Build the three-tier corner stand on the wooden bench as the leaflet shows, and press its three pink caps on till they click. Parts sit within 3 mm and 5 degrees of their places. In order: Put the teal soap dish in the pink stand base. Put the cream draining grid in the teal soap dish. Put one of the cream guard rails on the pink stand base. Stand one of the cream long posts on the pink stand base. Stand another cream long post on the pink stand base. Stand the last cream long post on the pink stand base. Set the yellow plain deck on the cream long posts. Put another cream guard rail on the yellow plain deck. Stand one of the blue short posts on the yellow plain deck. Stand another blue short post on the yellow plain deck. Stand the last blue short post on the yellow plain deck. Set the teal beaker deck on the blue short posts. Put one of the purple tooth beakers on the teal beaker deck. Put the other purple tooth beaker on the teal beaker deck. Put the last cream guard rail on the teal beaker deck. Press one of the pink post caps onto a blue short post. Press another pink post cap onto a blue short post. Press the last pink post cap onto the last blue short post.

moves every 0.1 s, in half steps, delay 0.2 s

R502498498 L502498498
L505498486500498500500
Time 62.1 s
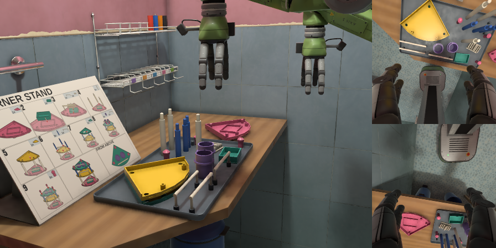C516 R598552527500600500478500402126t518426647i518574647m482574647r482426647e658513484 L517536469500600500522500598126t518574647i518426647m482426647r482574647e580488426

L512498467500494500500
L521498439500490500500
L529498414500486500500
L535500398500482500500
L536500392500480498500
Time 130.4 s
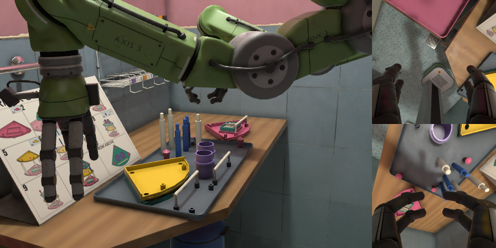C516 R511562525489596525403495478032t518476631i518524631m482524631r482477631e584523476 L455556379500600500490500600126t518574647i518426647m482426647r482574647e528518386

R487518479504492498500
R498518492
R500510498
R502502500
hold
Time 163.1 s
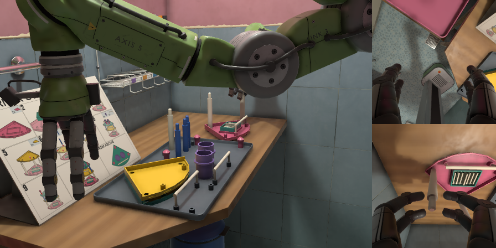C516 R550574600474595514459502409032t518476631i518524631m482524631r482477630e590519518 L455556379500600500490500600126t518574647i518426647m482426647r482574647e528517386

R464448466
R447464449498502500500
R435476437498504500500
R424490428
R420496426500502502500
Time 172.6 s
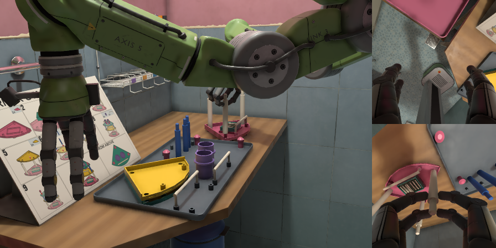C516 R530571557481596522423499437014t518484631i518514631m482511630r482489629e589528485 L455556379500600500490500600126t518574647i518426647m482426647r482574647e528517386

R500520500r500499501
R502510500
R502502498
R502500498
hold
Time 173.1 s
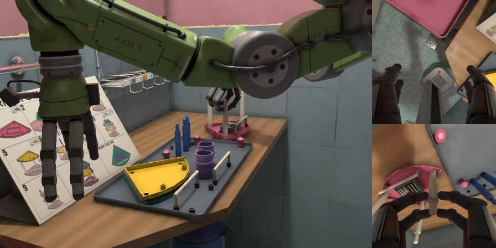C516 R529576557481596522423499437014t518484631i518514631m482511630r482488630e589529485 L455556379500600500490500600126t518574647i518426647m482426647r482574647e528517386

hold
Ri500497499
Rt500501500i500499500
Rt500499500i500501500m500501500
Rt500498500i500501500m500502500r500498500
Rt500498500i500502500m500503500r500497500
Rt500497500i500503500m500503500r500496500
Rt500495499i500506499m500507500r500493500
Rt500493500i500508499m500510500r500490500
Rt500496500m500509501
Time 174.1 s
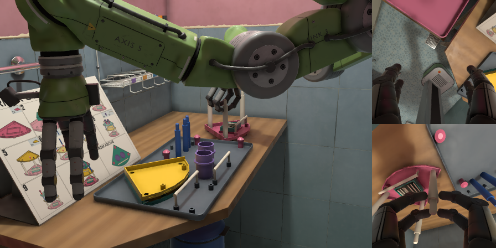C516 R529576557481596522423499437019t518481631i518516632m482514630r482486630e589529484 L455556379500600500490500600126t518574647i518426647m482426647r482574647e528517386

hold
hold
hold
R502496500
R502486500
R502472498
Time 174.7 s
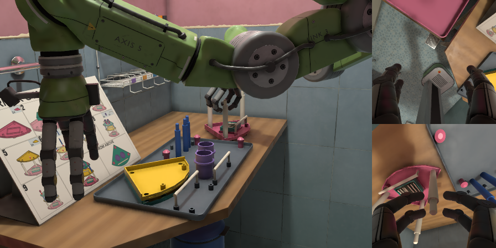C516 R529576557481596522423499437033t518476631i518524631m482524631r482476630e589529484 L455556379500600500490500600126t518574647i518426647m482426647r482574647e528517386

R499454490
R499440478498502500500
R494434456496504498500
R491438436496506496500
R485450415494506494500
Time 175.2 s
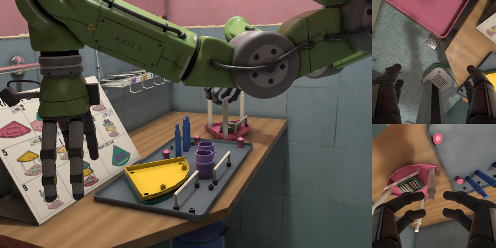C516 R529567555481596522422499437033t518476631i518524631m482524631r482476630e589526484 L455556379500600500490500600126t518574647i518426647m482426647r482574647e528517386

R481462401494506494500
R474476395494508494500
R468488396492508494500e500490472
R458500398492508496500e489496481
R451508403492508496500e479498485
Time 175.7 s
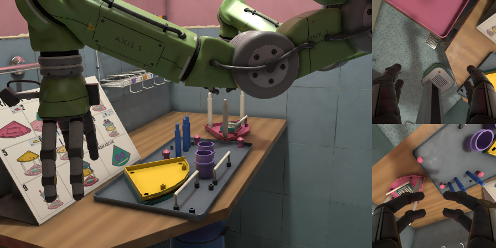C516 R525555534486597520419500442033t518476631i518524631m482524631r482476630e590521476 L455556379500600500490500600126t518574647i518426647m482426647r482574647e528517386

R443518409492508494500
R439524413492506496500
R435530415492506496500
R434534419492508496500
R430536424492508498500
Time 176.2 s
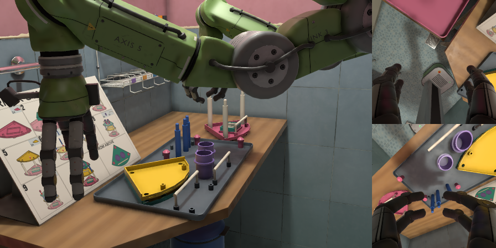C516 R511558509491598515415500448033t518476631i518524631m482524631r482476630e585520472 L455556379500600500490500600126t518574647i518426647m482426647r482574647e528518386

R428538426492506498500
R428540428492506498500
R428540430492506498500
R426542430494508500500
R426542432494508500500
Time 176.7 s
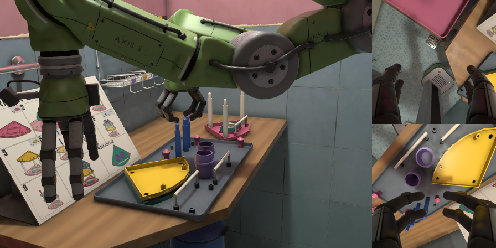C516 R493568489496599509412501453033t518476631i518524631m482524631r482476630e571517470 L455556379500600500490500600126t518574647i518426647m482426647r482574647e528518386

R428542432492506500500
R428540434492506500500
R435540437494506500500
R441536443494506500500
R451532455494504500500
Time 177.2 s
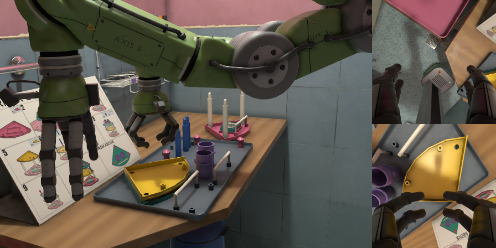C516 R474579471499600504409501459033t518476631i518524631m482524631r482476630e552513466 L455556379500600500490500600126t518574647i518426647m482426647r482574647e528518386

R462528464496504502500
R477526479
R491522490
R500512498
R502504500498500502500
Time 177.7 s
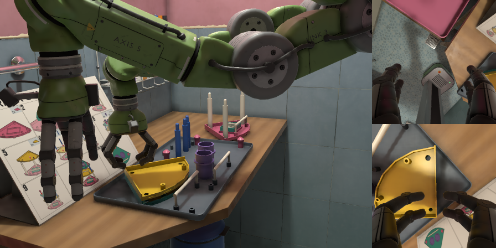C516 R462588460501600501407501463033t518476631i518524631m482524631r482476630e537507461 L454556379500600500490500600126t518574647i518426647m482426647r482574647e528517386

hold
hold
R502506500t500504500i500497500m500497500r500502501
R504514498t500506500i500495500m500495500r500504501
R504522498i500495500m500495500
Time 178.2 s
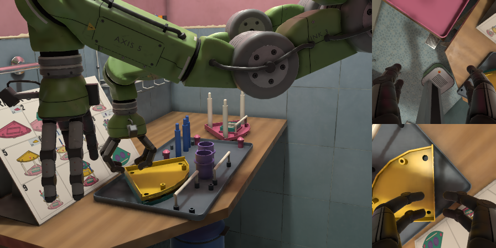C516 R462590460500600500407500463033t518476631i518524631m482524631r482476630e537507462 L455556379500600500490500600126t518574647i518426647m482426647r482574647e528517386

R504524500t500499499i500499499m500499499r500501499
R504526500t500500498i500496498m500497498r500504498
R502524500t500499500i500498500m500498500r500503500
R502520500t500499500i500498500m500498500r500502500
R504514500t500502500i500496499m500495499r500504499
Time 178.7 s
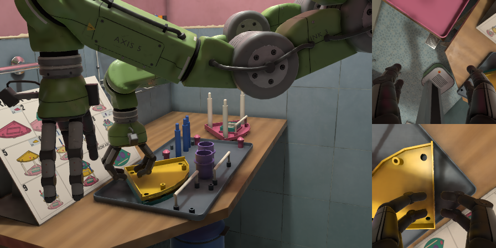C516 R462595460500600500407500463024t518480630i518520630m482520630r482480630e535508461 L455556379500600500490500600126t518574647i518426647m482426647r482574647e528517386

Rt500501500i500499500m500499500r500501500
R504500500t500503499i500497499m500497499r500504499
Rt500501501i500502501m500502501r500499501
hold
Rt500502501i500498501m500499501r500501501
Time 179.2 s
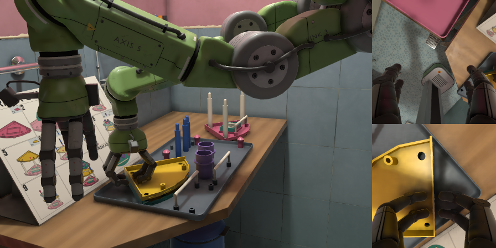C516 R462599459500600500407500463018t518482630i518516630m482516629r482484630e534508461 L455556379500600500490500600126t518574647i518426647m482426647r482574647e528517386

Rt500505500i500496500m500496500r500504500
Rt500505500i500495500m500495500r500505500
Rt500505500i500495500m500495500r500505500
Rt500504500i500495500m500496500r500505500
Ri500495500m500495500r500505500
Rt500503500i500495500m500495500r500505500
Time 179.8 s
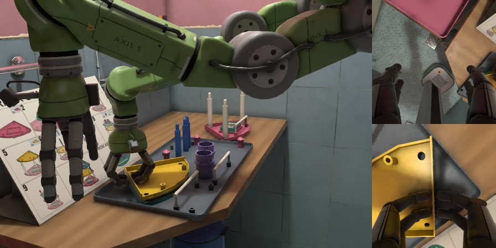C516 R462599459500600500407500463009t518488631i518512630m482512630r482488630e534508461 L455556379500600500490500600126t518574647i518426647m482426647r482574647e528517386

Rt500504500i500495500m500495500r500505500
Rt500504500i500495500m500498500r500499500
Rt500500499i500499499r500501499
Rt500504496i500491494m500491494r500510494
Rt500510492i500483488m500483488r500519488
Rt500514489i500479483m500478483r500523483
R502494500t500513491i500480485m500479485r500522484
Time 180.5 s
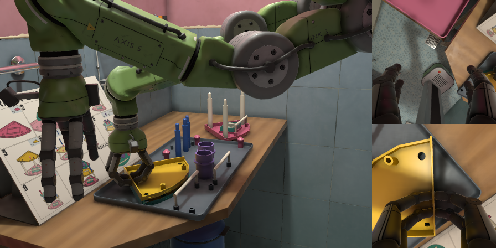C516 R462599459500600500407500463000t518491630i518507631m482507631r482492631e534508461 L455556379500600500490500600126t518574647i518426647m482426647r482574647e528517386

R504488500
R504476500
R504468502m500479484
R504464502
R506466500
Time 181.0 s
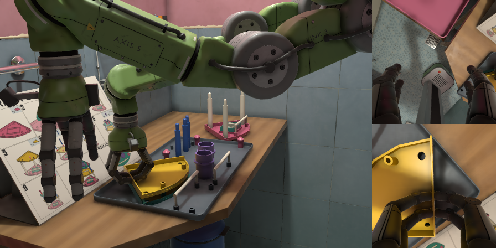C516 R462597459500600500407500463000t518492630i518506630m482507630r482492630e535508461 L455556379500600500490500600126t518574647i518426647m482426647r482574647e528517386

R504476500e504500500
hold
hold
R504498500
hold
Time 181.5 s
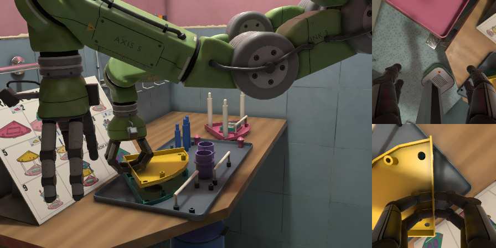C516 R462591460499600500407499463000t518492630i518506630m482507630r482492630e537508461 L455556379500600500490500600126t518574647i518426647m482426647r482574647e528518386

hold
hold
R506498500
hold
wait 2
R504484502
